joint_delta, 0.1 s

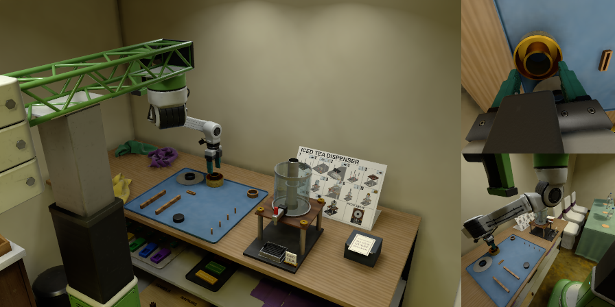R joints -53 73 112 64 -83 -63 74, 839 157 95, 0 0 -100, -100 0 0, 65. Torso joints 614. Base. Camera -749 -924 1073, 77 47 -42, 52 -86 -2

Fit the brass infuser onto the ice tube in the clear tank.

R512472500463510515516500 B500500500
